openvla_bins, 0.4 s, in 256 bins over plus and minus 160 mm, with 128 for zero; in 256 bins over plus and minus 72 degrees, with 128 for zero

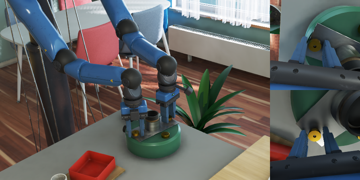R 3 159 1523, 7 89 45, 99 -10 4, 37. L 133 107 1607, 7 89 45, -63 39 -68, 37. Base. Camera 912, -7 -89 -45

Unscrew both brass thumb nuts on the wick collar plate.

128 128 128 129 140 134 0 127 128 128 129 141 134 0 128 128 128
